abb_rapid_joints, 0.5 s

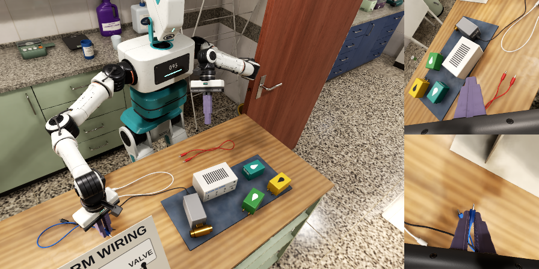R joints 69 68 -60 64 -102 96 -16, 473 -578 53, 1 0 -100, 17 -99 1, 11. L joints 86 15 -63 117 -113 98 28, 430 -55 226, 46 -35 -82, -84 -46 -27, 0. Torso joints 374. Base. Camera 956 -693 919, -48 55 -68, 71 70 8
T_ROB_R: MoveAbsJ [69.2,68.1,-59.5,64.1,-102.0,96.0,-16.3], vmax, fine, tool0;
T_ROB_R: g_MoveTo 10.8;
T_ROB_L: MoveAbsJ [86.0,14.5,-62.5,116.5,-113.0,98.0,27.9], vmax, fine, tool0;
T_ROB_L: g_MoveTo 0.0;
Set_torso [374.1];
Set_base [0.0,0.0,0.0];

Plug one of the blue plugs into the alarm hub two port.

T_ROB_R: MoveAbsJ [70.3,68.2,-59.3,64.2,-102.1,97.6,-16.3], vmax, fine, tool0;
T_ROB_R: g_MoveTo 0.0;
